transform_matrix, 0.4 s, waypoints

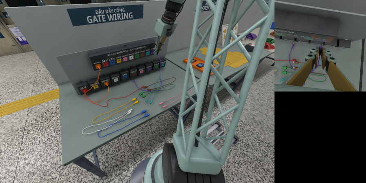R 727 -390 256, 29 0 -96, 2 -100 0, 10. Base. Head -29 44. Camera 51 171 630, 62 -35 -70, -48 -88 0
matrix: 0.955 0.017 0.295 0.727 0.017 -1.000 0.002 -0.390 0.295 0.003 -0.956 0.256; gripper: 0.010
base: 0.000 0.000 0.000
head: -0.505 0.776

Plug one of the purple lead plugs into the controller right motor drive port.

matrix: 0.957 0.026 0.288 0.741 0.024 -1.000 0.007 -0.391 0.288 0.000 -0.958 0.255; gripper: 0.000
